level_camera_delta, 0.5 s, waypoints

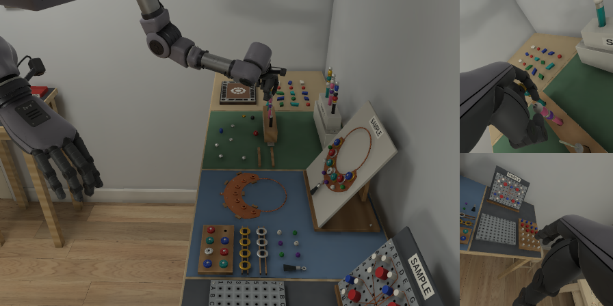R -275 403 551, 0 100 0, 87 0 -49, 96, tips 15 -12 123, 26 105 124, 5 106 125, -16 106 122, -40 102 103. L 134 651 1338, 2 100 3, -33 4 -94, 11, tips 16 -28 108, 22 -65 110, 5 -43 73, -11 -40 65, -27 -38 59. Base. Camera 777, -1 55 83, 100 1 0

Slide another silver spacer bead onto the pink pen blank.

R501501500500500500500 L496488502500500500501t500500500i500500500m500500501r500500500l500500500 B500500500
